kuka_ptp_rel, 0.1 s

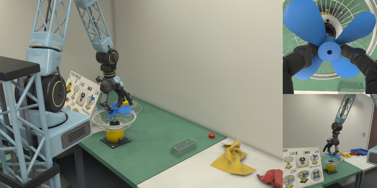R joints -21 25 -13 134 17 16 3, 541 81 196, 11 1 -99, 98 -15 11, 33, tips 0 -31 176, 30 98 175, 0 26 178, -30 94 176. Torso joints 604. Base. Camera -569 -858 807, 77 53 -35, 56 -83 -2

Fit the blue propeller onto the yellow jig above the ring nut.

PTP_REL {A1 0.32, A2 0.32, A3 0.32, A4 0.06, A5 0.19, A6 -0.40, A7 -0.22}
GRIP(18.8)
